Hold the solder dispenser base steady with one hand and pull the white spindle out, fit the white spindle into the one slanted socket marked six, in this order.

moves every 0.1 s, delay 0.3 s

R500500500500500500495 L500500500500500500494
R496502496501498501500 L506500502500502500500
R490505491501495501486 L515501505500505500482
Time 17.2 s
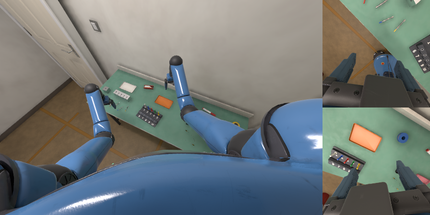C561 R520666381500600500599500516094e537630307 L395686346500600500599500516094e425640273

R482509483502490502500 L527501510500509500500
R475513477503486504487 L539502515500512500472
R469517471504483505500 L548503518500515500500
R464519467505480505487 L554503521500517500483
R461520464505479505500 L557503522500518500500
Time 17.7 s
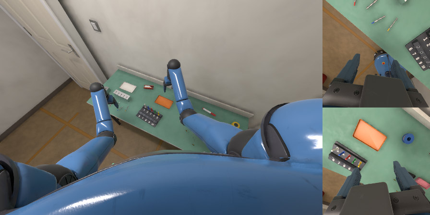C561 R511671373495600504594503533068e536636299 L409687351500600500600500501060e430640275

R460521463504478506490 L557503522500518500485
R461521464504478506500 L557504522500518499500
R461522464505479506497 L557504523501518499495
R466523468504482505500 L553505521501517499500
R472522473503485504500 L546506518500515500500
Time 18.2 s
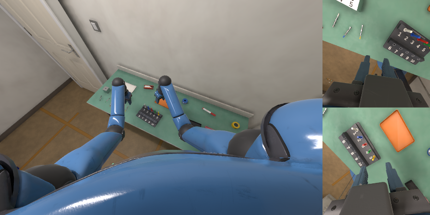C561 R491681355484598508575507566045e534645281 L437689362500600499596500470031e441636283

R479519480502488503500 L536506514500511500500
R485514487502492503500 L525505510501508499500
R491508493501496502500 L513503505501505499500
L505501502
hold
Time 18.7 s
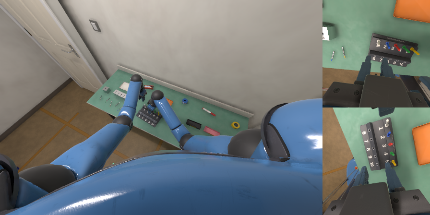C561 R477692342475597508555507583042e535648271 L459692371500600500585500448026e450629292

hold
hold
R501503500 L500502500
R501510500e500509500 L500509500e500509500
R500517500e500518500 L499517500e500518500
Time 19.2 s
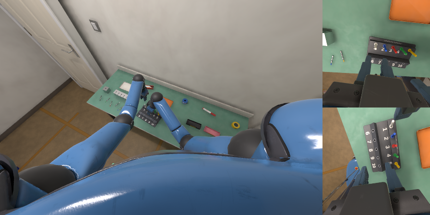C561 R477693342475596508554507584042e535648271 L461693372500600500584500446026e451628293

R500522500e500522500 L499523499e500522500
R499524500e500521499 L500525500e500520501
R500523500e500520499 L500523500e500519501
R500517500e500520500 L500517500e500519500
R500510500e500518501 L500509500e500518500
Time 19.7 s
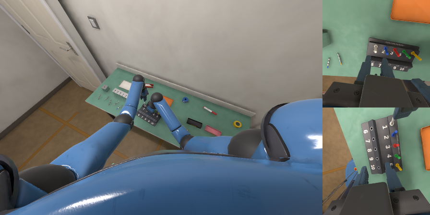C561 R477695341475596508554507584042e535647271 L461695372500600500584500446026e451627292

hold
hold
hold
hold
hold
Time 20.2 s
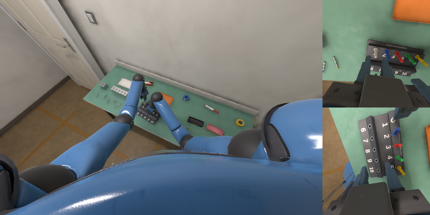C561 R476693342475596508554507584042e535648271 L461692372500600500584500446026e451628292

R498510500 L500504499
R495522501 L499508499
R493532503 L499511500
R492537503 L499513500
R493533503 L499513500
R495526502501500500484 L499511500
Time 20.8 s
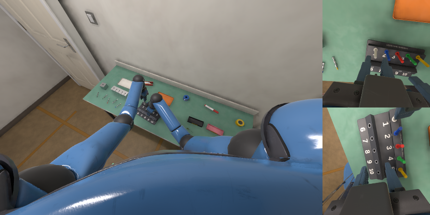C561 R475699342475596508554507584042e534648272 L460695372500600500584500446026e450628293

R496520501 L500509501
R498515501 L500510500
R499507501 L500510500
R499504500 L500510500
R500507499 L500510501
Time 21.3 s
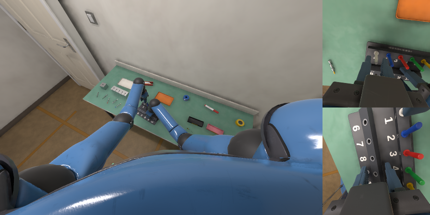C561 R472715343475596508554507584032e532647274 L460701372500600500584500446026e451627294

R501510498 L500511501
R502511497 L500511501
R502513496 L500511501
R502515496 L500509502
R502516496 L500507502
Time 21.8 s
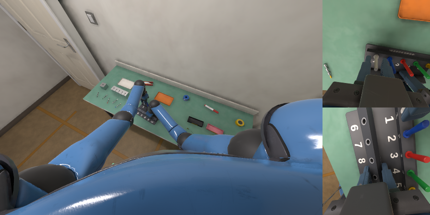C561 R472717344475596510554505584028e532647274 L460708372500600500584500446026e451624297

L499505502
hold
hold
R502516495496500501500
hold
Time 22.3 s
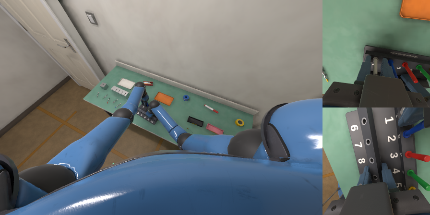C561 R472717345475596512554504584028e532647275 L460711373500600501584500446026e451622300

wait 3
L500502503
L499503504
L499502504
hold
hold
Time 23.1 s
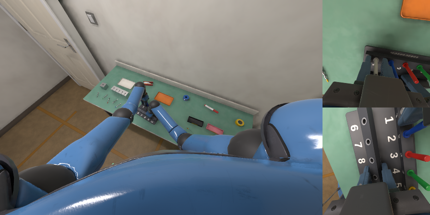C561 R472717345475596512554504584028e532647274 L460711373500600501584500446026e451621300

L500501502499500500474
hold
hold
hold
hold
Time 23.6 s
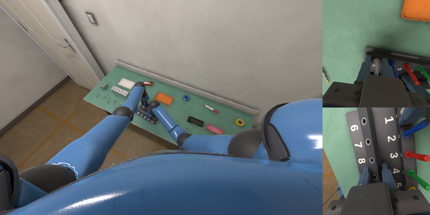C561 R472717345475596512554504584028e532647274 L460711373500600500584500446026e451620302

hold
hold
L499499503
L499495503
L499490504
L499486504
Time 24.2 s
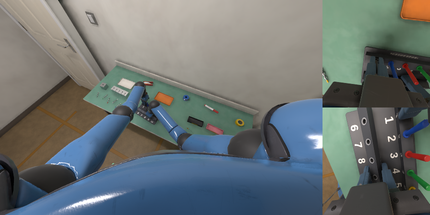C561 R472717345475596512554504584028e532647274 L460711373500600500584500446007e451620301

L499484503
L499487503
L500494501
L500498502
hold
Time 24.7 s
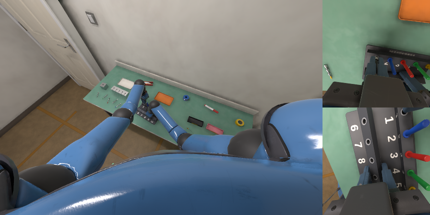C561 R472717345475596512554504584028e532647275 L460704374500600500584500446007e450624298

hold
hold
L496502496503500498500
L492502490507500495500
L488503483511500492500
L485501479514500491500
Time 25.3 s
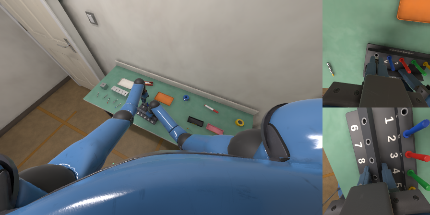C561 R472717344475596511554504584028e532647274 L459703373501600502584500446007e450627295

L483501476516500490500
L483501475516500490500
L484501476515500490500
L485502479514500490500
L491508489511500493500
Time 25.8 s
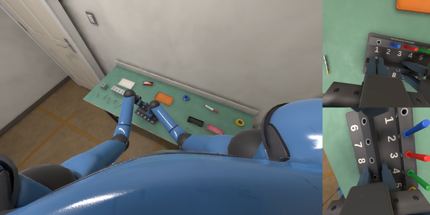C561 R472717345475596512554504584028e532647274 L451703359519593530584500446007e442646265

L498514499506500497500
L500511504502500499500
L500505503
hold
hold
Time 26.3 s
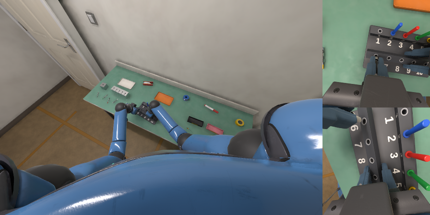C561 R472717345475596512554504584028e532647274 L448706355527586543584500446007e441650251

hold
L500503503
L501505504
L502506504
L502507504
L501507505
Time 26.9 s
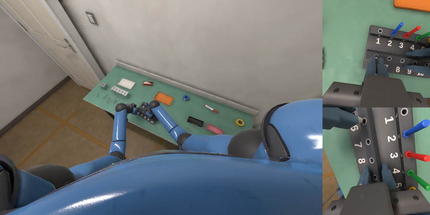C561 R472717345475596512554504584028e532647274 L448707355527586543584500446007e441650251

L502508505
L502509505
L503511506
L503511506
L503512506
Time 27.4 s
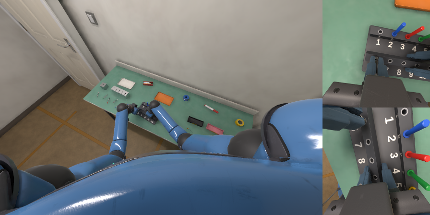C561 R472717345475596512554504584028e532647275 L449710357527586543584501446007e441650253

L502510505
hold
hold
L501505503
L499501501
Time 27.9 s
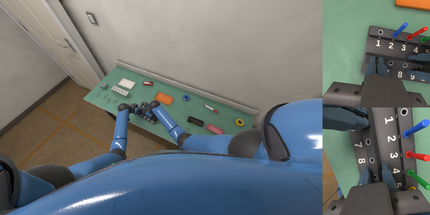C561 R472717346475596512554503584028e532647276 L450711358527586543584501446007e441649255

L499500500
hold
R503516496 L500500501
hold
R503515496
